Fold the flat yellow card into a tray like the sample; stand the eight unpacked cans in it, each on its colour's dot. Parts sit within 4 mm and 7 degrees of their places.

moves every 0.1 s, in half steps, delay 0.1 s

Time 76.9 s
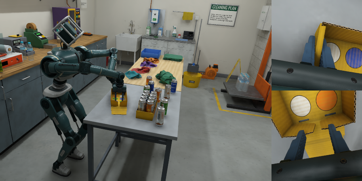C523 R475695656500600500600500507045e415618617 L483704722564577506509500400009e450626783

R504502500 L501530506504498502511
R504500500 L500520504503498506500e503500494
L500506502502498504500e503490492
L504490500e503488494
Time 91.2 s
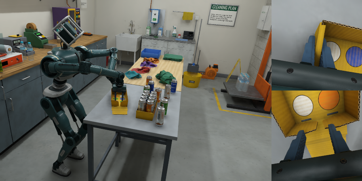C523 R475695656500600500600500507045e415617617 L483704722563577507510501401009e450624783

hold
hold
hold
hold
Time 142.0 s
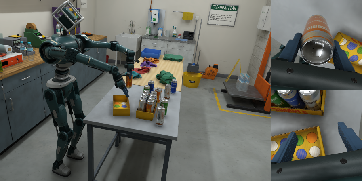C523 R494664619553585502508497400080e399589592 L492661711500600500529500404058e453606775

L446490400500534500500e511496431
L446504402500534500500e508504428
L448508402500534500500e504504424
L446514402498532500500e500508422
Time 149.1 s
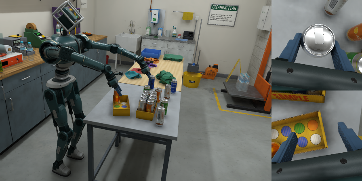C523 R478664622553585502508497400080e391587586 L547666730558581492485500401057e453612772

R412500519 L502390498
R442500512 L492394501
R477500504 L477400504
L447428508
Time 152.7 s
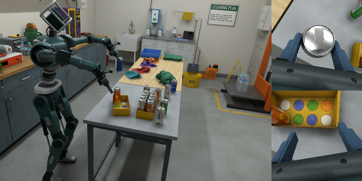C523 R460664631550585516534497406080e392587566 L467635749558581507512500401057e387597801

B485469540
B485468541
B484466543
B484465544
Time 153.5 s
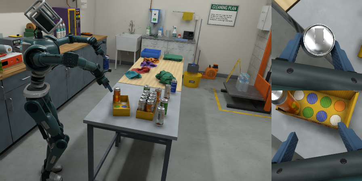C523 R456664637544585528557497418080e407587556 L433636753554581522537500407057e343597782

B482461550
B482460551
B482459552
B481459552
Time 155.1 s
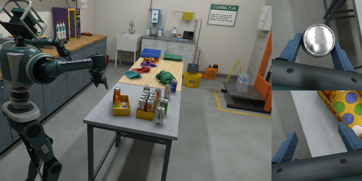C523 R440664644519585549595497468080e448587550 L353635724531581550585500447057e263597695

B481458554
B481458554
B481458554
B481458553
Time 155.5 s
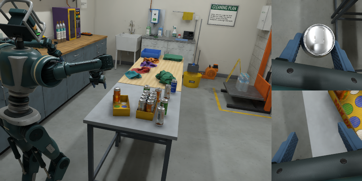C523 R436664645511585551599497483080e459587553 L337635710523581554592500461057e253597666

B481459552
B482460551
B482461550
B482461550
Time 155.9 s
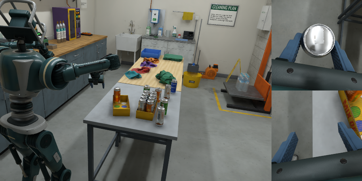C523 R432664644503585552600497498080e468587557 L324635693514581557597500476057e248597638

B483462548
B483463548
B484464546
B484465545
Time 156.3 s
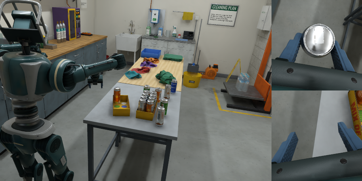C523 R428664643496585552599497513080e477587563 L315635677506581558599500490057e247597610

B484466543
B484467542
B485469540
B486470539
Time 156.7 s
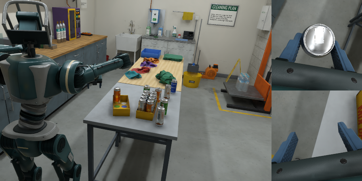C523 R425664642489585551597497525080e483587568 L308635660499581559600500502057e249597586

B487471538
B487472536
B487473534
B488475532
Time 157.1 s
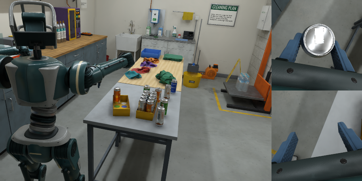C523 R422664641484585550593497536080e488587574 L304635646492581558599500513057e254597565

B489476531
B489478529
B490479527
B491481525
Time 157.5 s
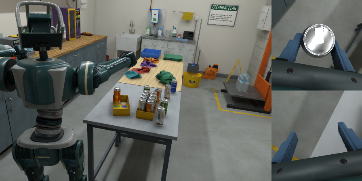C523 R420664639479585548590497544080e492587579 L302635635487581557598500522057e259597548

B491482523
L500498500 B492484521
B493485519
B494487517
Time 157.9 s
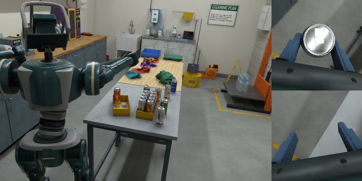C523 R419664638476585547587497550080e495587583 L301635625483581556596500529057e265597536

B494489515
B495491512
B496492510
B497493508
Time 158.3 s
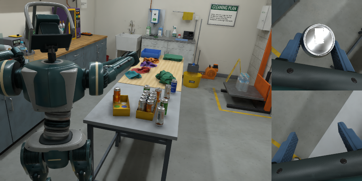C523 R418664637474585546585497553080e496587585 L301635620481581555595500533057e268597529

B498495506
B498497504
hold
hold
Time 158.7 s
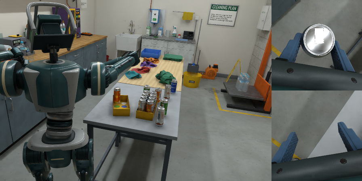C523 R418664637473585545584497555080e497587587 L301635618480581555594500534057e270597526

hold
hold
B500499500
B501494500
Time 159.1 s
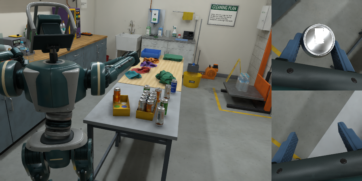C523 R418664637473585545584497554080e497587586 L301635618480581555594500534057e270597525

B502488501
B503481501
B504474502
B505469502
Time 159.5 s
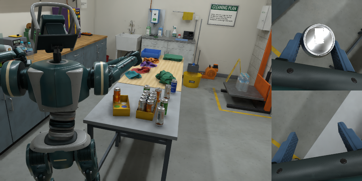C523 R423664639473585545584497555080e501587588 L306635619480581555594500534057e274597527

B506467502
B506466502
B506465502
B506466502
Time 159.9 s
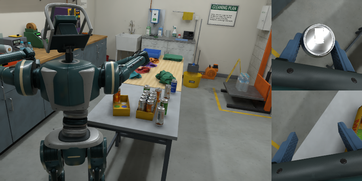C523 R435664644473585545583497555080e513587594 L319635624480581555594500535057e287597531

B505469501
B504473501
B504478501
B503485501
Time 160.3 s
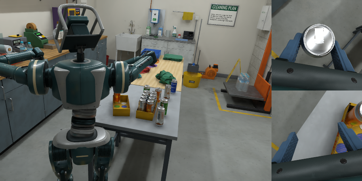C523 R447664649473585545583497556080e526587599 L331635628479581555594500535057e300597535

B501492501
hold
hold
hold
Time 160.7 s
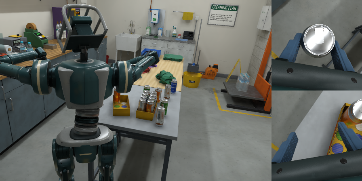C523 R450664650473585545583497556080e530587601 L333635629479581555594500535057e304597536

hold
hold
hold
hold
E494500
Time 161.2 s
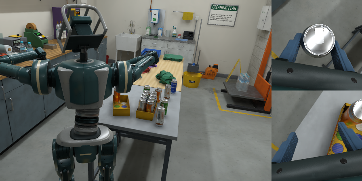C523 R449664650473585545583497556080e529587601 L333635629479581555594500535057e304597536

E473500
E442500
E407500
E379500
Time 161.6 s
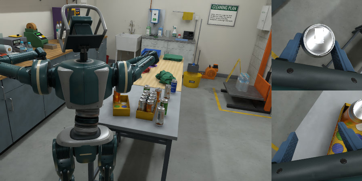C523 R449664650473585545583497556080e529587601 L333635629479581555594500535057e304597536

E362500
E361500
E375500
E402500
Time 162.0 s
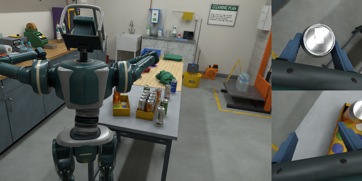C523 R449664650473585545583497556080e529587601 L333635629479581555594500535057e304597536

E438500
hold
hold
hold
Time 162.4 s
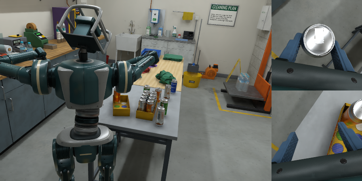C523 R449664650473585545583497556080e529587601 L333635629479581555594500535057e304597536

hold
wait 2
R546500491495496498500
R591502485489494494500e573516451
R612502481488492492500
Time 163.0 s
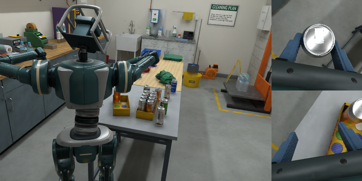C523 R453664649473586543582497557080e532587599 L333636629479581555594500535057e304597536

R614502480486492492500
R611500481486492492500
R612502481488492490500e560526432
R612502481488492490500
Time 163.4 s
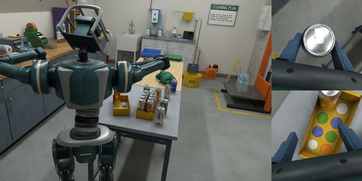C523 R476664646476591534579499561080e548591585 L333635629479581555594500535057e304597536

R612502481488492490500
R611500481488492490500
R611502481488492490500
R611502481488492490500
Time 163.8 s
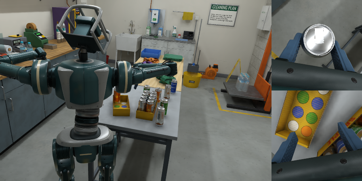C523 R500664642480595524575499566080e558596572 L333635629479581555594500535057e304597536

R612502481489492489500
R612500481489492489500
R612500481488492490500
R613502483488492490500
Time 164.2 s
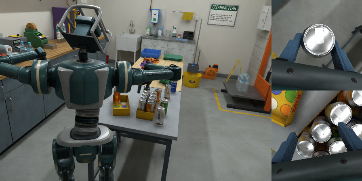C523 R523664638486598516571499570080e563600561 L333635629479581555594500535057e304597536

R611502481489492489500
R612504481489492487500
R611508481489492487500
R609524482489492489500
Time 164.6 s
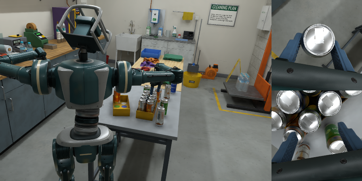C523 R547665634493600507567500574080e564602557 L333635629479581555594500535057e304597536

R599534484491492488500
R560526490495496491500
R522510496
hold
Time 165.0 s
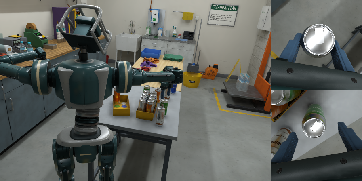C523 R566670631499600500563500578080e564602557 L333635629479581555594500535057e304597536

hold
hold
hold
R500498500
hold
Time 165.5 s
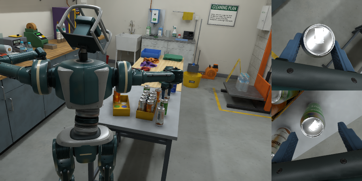C523 R567670631500600500563500577080e564602557 L333635629479581555594500535057e304597536

R500498500
hold
hold
R492522495
R488546490500498500500
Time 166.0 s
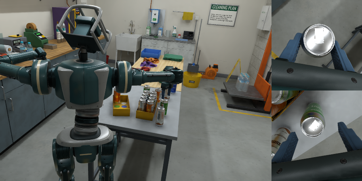C523 R566670632500600500563500577080e564602557 L333635629479581555594500535057e304597536

R492558490
R497554497
R500540500
R500522500500500500460
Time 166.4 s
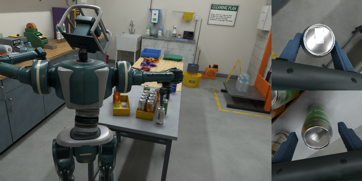C523 R565681630500600500563500578080e564602558 L333635629479581555594500535057e304597536

R500510500500500500460
R500504500500500500460
R500502500500500500460
R500500500500500500460
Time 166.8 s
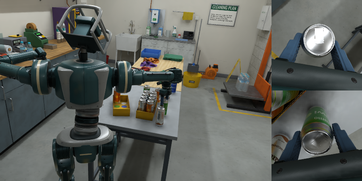C523 R565683630500600500563500578057e563602559 L333635629479581555594500535057e304597536

R502500499500500500490
R502500499500500500490
R502500499500500500490
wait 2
R500500500
R500492500
R500456500
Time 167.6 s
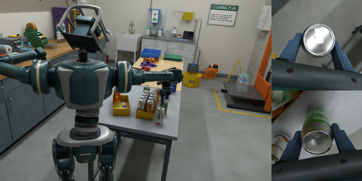C523 R565683630500600500563500578057e563602559 L333635629479581555594500535057e304597536

R500414500
R498388501
R498386501
R499388503
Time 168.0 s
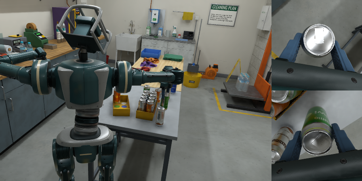C523 R565666630500600500563500578057e565602555 L333635629479581555594500535057e304597536

R496390501
R484392504
R468402510
R441420520
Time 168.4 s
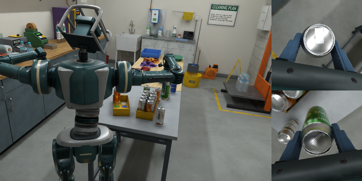C523 R563644631500600500563500578057e565601555 L333635629479581555594500535057e304597536

R418444525
R404470528
R399488528e481476541
R398498530501500502500e480472542
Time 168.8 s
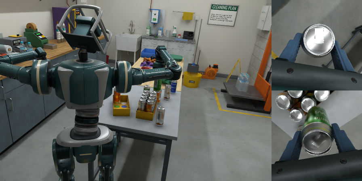C523 R545634636500600500562500578057e562597563 L333635629479581555594500535057e304597536

R396496531
R396498529
R396498529
R396498529
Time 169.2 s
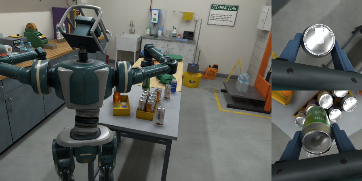C523 R523634642500600500563500578057e557592573 L333635629479581555594500535057e304597536

R397498528
R398504530
R400512530
R404528528
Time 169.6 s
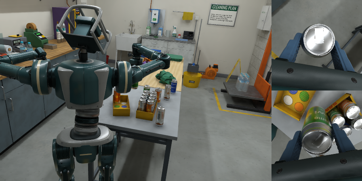C523 R501635648500600499563501578057e547588586 L333635629479581555594500535057e304597536

R415538524e448496548
R447528514
R482508505
hold
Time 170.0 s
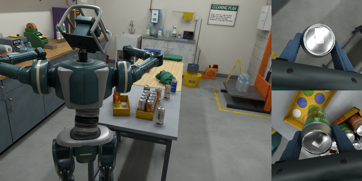C523 R486641652500600500563500578057e537587595 L333636629479581555594500535057e304597536

hold
hold
hold
R474498506
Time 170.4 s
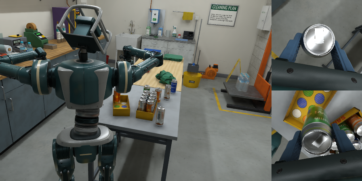C523 R486641652500600500563500578057e537587595 L333635629479581555594500535057e304597536

R447498512
R430498514
R434500512
R446504510
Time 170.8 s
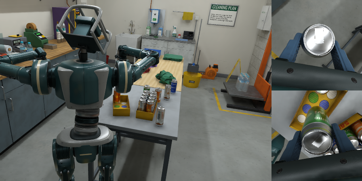C523 R476641654500600500563500578057e531587600 L333636629479581555594500535057e304597536

R458512507
R478532504
R494552502
R506570504
